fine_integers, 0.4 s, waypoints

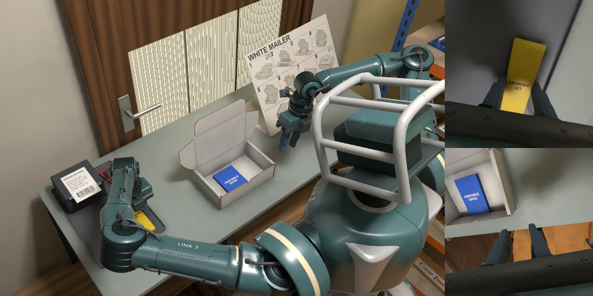R 385 -148 137, 0 20 -98, -1 -98 -20, 35. L 525 312 18, 1 -1 -100, 0 -100 1, 44. Base. Camera -204 578 1059, 54 -44 -72, -62 -78 1
38464,-14791,13698,-29361,141,36,3523,52480,31229,1832,31323,-48,194,4443,0,0,0

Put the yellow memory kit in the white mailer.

38450,-14771,13719,-29362,141,38,3523,52259,31091,6206,31322,-189,183,4170,0,-1,-1
